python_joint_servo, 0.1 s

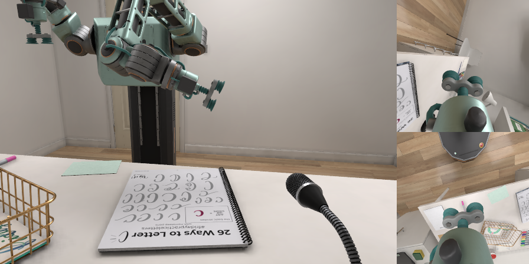R joints 146 21 56 111 61 -44 -4, 454 -136 313, 0 0 -100, 0 100 0, 40. L joints 118 -16 -1 90 70 -34 -20, 537 386 185, -16 90 -40, -2 40 92, 40. Torso joints 593. Camera 1171 437 264, -96 -15 -26, -15 99 1
right.servo_j([2.543, 0.364, 0.986, 1.944, 1.072, -0.769, -0.065])
right.gripper.move(0.040)
left.servo_j([2.060, -0.276, -0.015, 1.567, 1.214, -0.598, -0.356])
left.gripper.move(0.040)
torso.move(0.593)

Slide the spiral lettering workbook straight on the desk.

left.servo_j([2.112, -0.205, 0.050, 1.610, 1.139, -0.566, -0.316])
